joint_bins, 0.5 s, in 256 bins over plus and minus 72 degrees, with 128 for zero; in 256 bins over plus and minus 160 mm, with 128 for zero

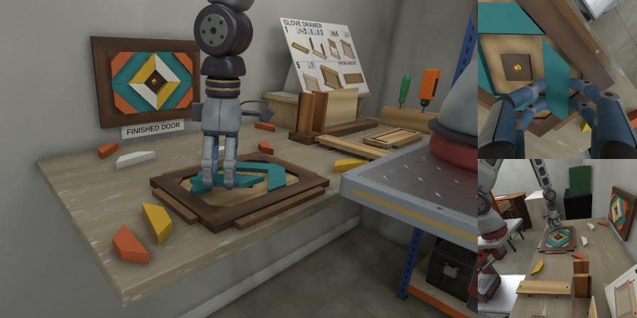R joints -29 38 131 1 11 -110, 591 194 52, 0 1 -100, -73 68 0, 33, tips 18 -24 146, 18 25 146, -18 24 146, -18 -25 146. Torso joints 492. Camera 158 526 287, 71 -62 -34, -64 -76 4

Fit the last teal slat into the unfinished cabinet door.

128 130 130 124 125 130 38 128 128 128 128 128 128 128 128 128 128 128 128 128
